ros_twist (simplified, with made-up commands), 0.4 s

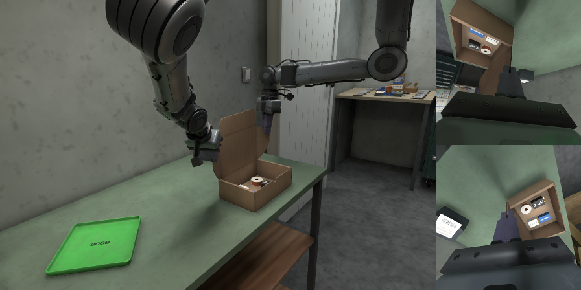R 377 -149 187, 5 10 -99, -93 36 -1, 2. L 373 154 177, 25 -59 -77, 92 38 1, 2. Base. Camera -190 706 483, 66 -68 -32, -73 -68 -6

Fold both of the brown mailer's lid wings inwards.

right_twist: {linear: {x: -0.029, y: 0.017, z: -0.001}, angular: {x: 0.01, y: 0.02, z: -0.75}}
right_gripper: {position: 0.000}
left_twist: {linear: {x: -0.035, y: -0.020, z: -0.003}, angular: {x: -0.01, y: 0.00, z: 0.74}}
left_gripper: {position: 0.000}
cmd_vel: {linear: {x: 0.000, y: 0.000}, angular: {z: 0.000}}
